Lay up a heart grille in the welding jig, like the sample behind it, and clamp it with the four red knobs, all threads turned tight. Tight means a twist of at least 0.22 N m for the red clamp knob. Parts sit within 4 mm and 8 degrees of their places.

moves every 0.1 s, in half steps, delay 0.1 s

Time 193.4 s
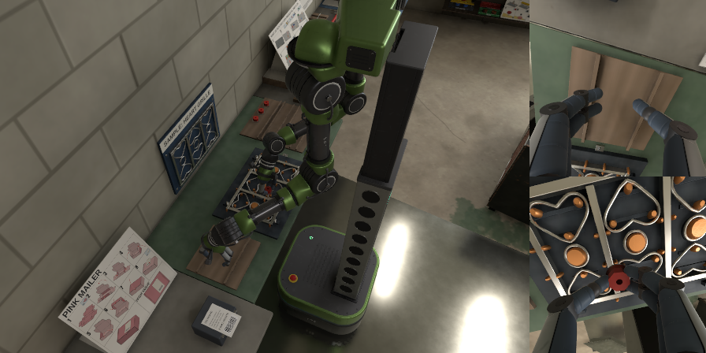C550 R492835509503600506550493586017t500482644i512517646m488517646e573754558 L443834431500600500403500526041t500530645i512471647m488471647e534754462

R524502375497466499500
R519506399497474499500
R515510427498480501500
R509516456
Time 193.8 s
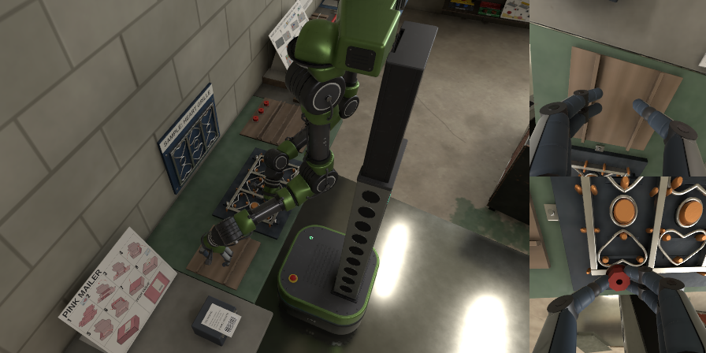C550 R496835487502600506531493595017t500482644i512517646m488517646e565754552 L443834431500600500403500526041t500530645i512471647m488471647e534754462

R504518480
R502516495
hold
hold
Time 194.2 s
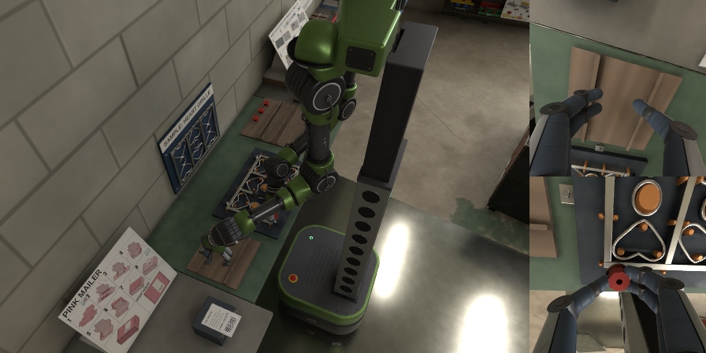C550 R497837481501600506526494596017t500482644i512517646m488517646e562753549 L443834431500600500403500526041t500530645i512471647m488471647e534754462

hold
R504502498502500499500
R505506497504502500500
R505510497
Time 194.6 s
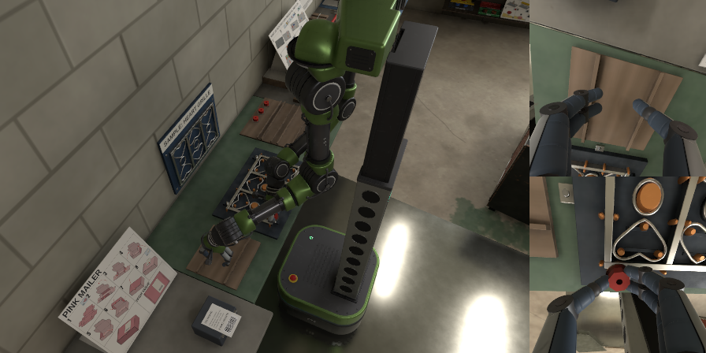C550 R497838481501600506527493596017t500482644i512517646m488517646e562753549 L443834431500600500403500526041t500530645i512471647m488471647e534754462

R504514498503502501500t500525488i500476489
R502516499
R502518499
R500518500
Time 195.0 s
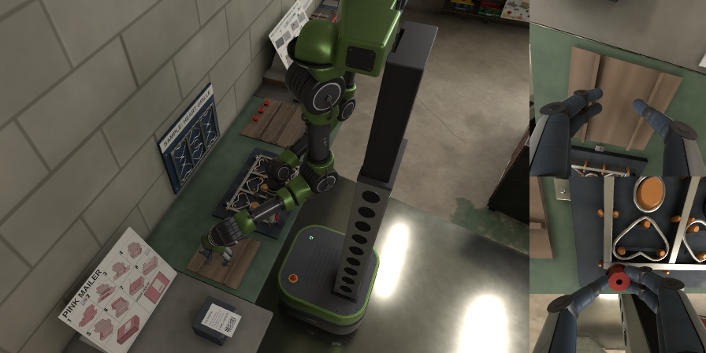C550 R497840480501600508528492596017t500482644i512517646m488517646e561753548 L443834431500600500403500526041t500530645i512471647m488471647e534754462

R501516502
hold
hold
hold
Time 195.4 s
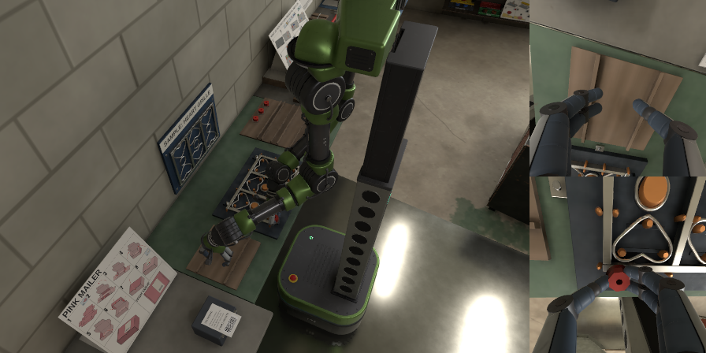C550 R497842481501600508528492596017t500482644i512517646m488517646e560753547 L443834431500600500403500526041t500530645i512471647m488471647e534754462

Rt500519492i500482493m500482493
Rt500507498i500494498m500494498
R502500499t500499500i500501500m500501500
R502498499t500498500i500502500m500502500
R502490499t500497500i500503500m500503500
R500484500t500500499i500499500m500499500
R500480504t500496500i500505500m500506500
R499484512500502500500t500492500i500510499m500510499
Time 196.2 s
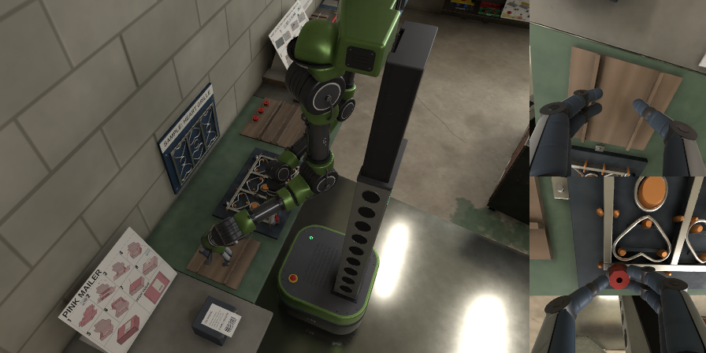C550 R497840480501600508528492596025t500479644i512521647m488520647e561753548 L443834431500600500403500526041t500530645i512471647m488471647e534754462

R497490532500508500500t500492501i500509499
R494496558500516500500i500505500m500506500
R489500591500524500500t500497501m500502500
R485502619500530500500
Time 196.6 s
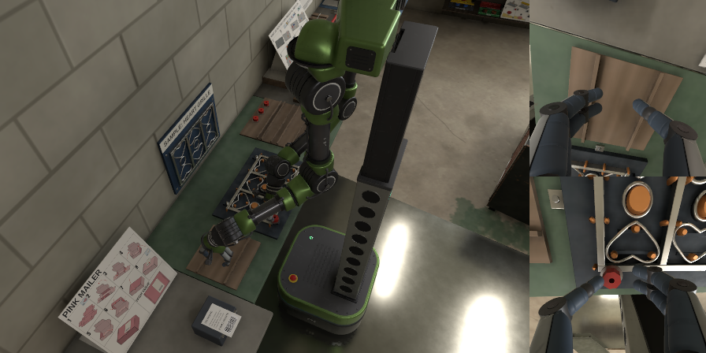C550 R497838485501600508532492595040t500472645i512529646m488529646e564754551 L443834431500600500403500526041t500530645i512471647m488471647e534754462

R483504644502534499500
R480502652500538500500
R480504657500540500500
R480504657500540500500
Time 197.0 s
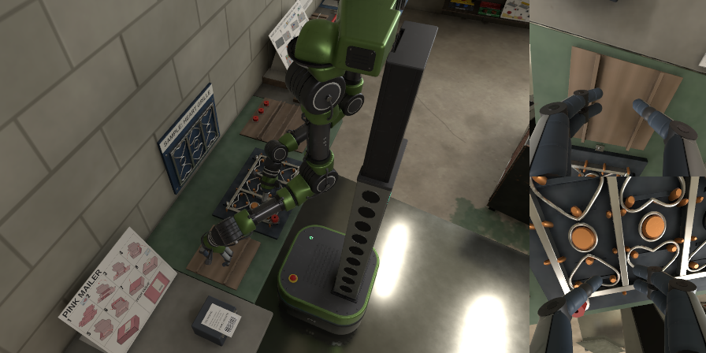C550 R493838508503600507549492587042t500470646i512529647m488529646e572754558 L443834431500600500403500526041t500530645i512471647m488471647e534754462

R480504657502540499500
R480502657503540501500
R480502657503540501500
R478502658503540501500
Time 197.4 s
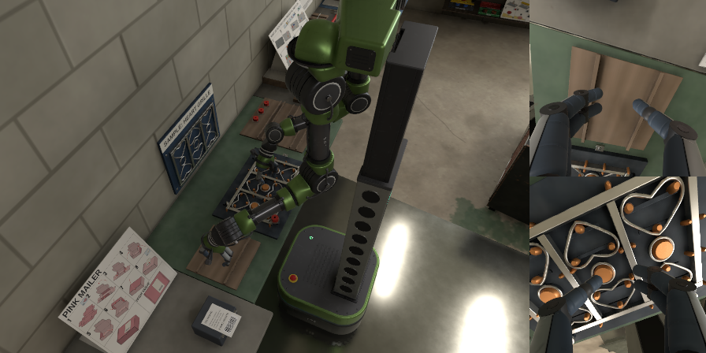C550 R490838535506600505569493572042t500470646i512529647m488529646e579754559 L443834431500600500403500526041t500530645i512471647m488471647e534754462

R478504658503540501500
R479504660503540501500
R479504660501540502500
R479502660502538499500
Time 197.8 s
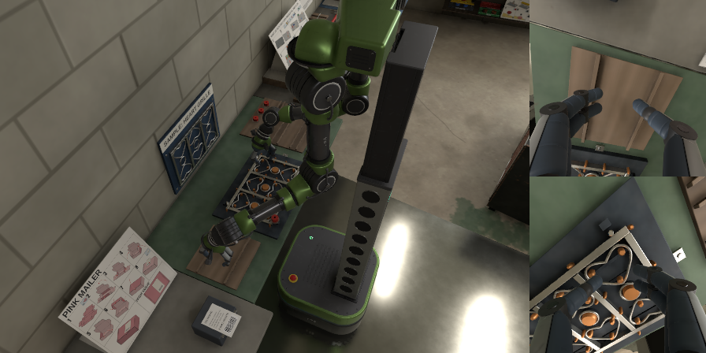C550 R486838562506600503584493554042t500470646i512529647m488529646e578754557 L443834431500600500403500526041t500530645i512471647m488471647e534754462

R478502658502538499500
R478502658502540499500
R477502660503540501500
R477502660503540501500
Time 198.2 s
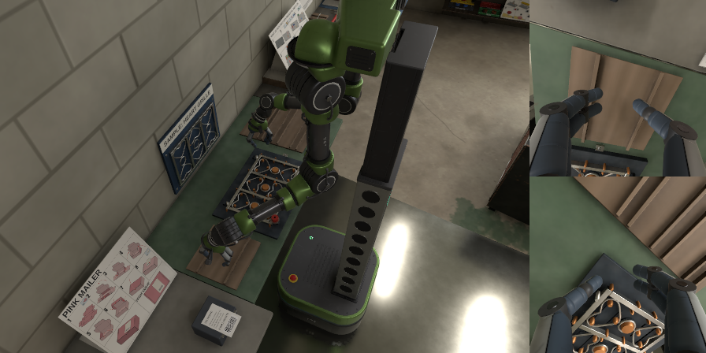C550 R482839590507600501594493532042t500470646i512529647m488529646e569754560 L443834431500600500403500526041t500530645i512471647m488471647e534754462

R477502660503540501500
R480502657500540500500
R480500648500538500500
R482500634502534499500
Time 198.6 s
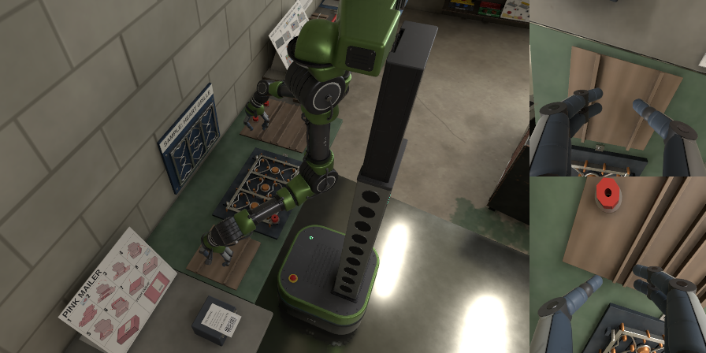C550 R478839617507600500599494509042t500470646i512529647m488529646e557752570 L443834431500600500403500526041t500530645i512471647m488471647e534754462

R486502608503526501500
R490504579503520501500
R495510546
R498514521
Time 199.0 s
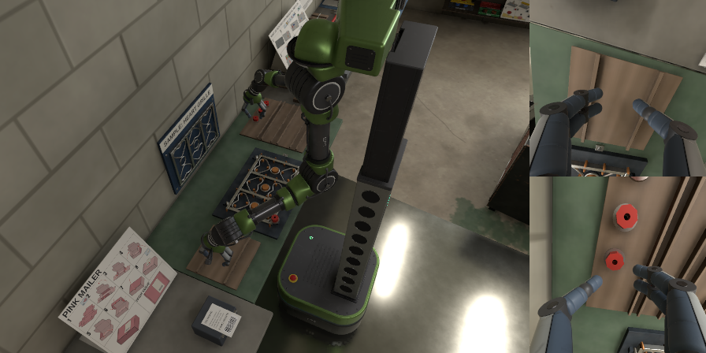C550 R476839638506600498599494491042t500470646i512529647m488529646e547747583 L443834431500600500403500526041t500530645i512471647m488471647e534754462

R501512506
hold
hold
hold
